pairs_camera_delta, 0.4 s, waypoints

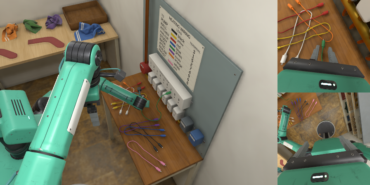R -140 47 734, 0 67 74, 16 73 -66, 110. L 22 79 1612, 7 7 99, 99 9 -8, 30. Base. Camera 2110, -1 -67 -74

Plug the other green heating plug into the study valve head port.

R: position x=+0 y=+0 z=+0 | L: position x=+1 y=+9 z=+54 rotation rx=-0.1 ry=-2.6 rz=-2.6 grip=-3 | base forward=+0 left=+0 turn_left=+0.0
